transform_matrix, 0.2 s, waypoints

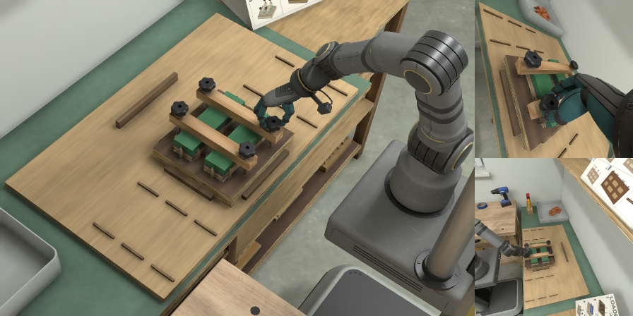R 405 55 142, -1 0 -100, 84 55 0, 26, tips 10 19 104, 19 58 105, 3 58 105. Base. Camera -111 1003 1326, 34 -53 -78, -80 -60 6
matrix: -0.547 0.837 -0.006 0.405 0.837 0.547 0.001 0.055 0.004 -0.005 -1.000 0.142; gripper: 0.026; thumb: 0.010 0.019 0.104; index: 0.019 0.058 0.105; middle: 0.003 0.058 0.105
base: 0.000 0.000 0.000

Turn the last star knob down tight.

matrix: 0.310 0.951 -0.003 0.405 0.951 -0.310 0.003 0.056 0.002 -0.004 -1.000 0.144; gripper: 0.006; thumb: 0.020 0.055 0.088; index: 0.017 0.032 0.094; middle: 0.004 0.046 0.100
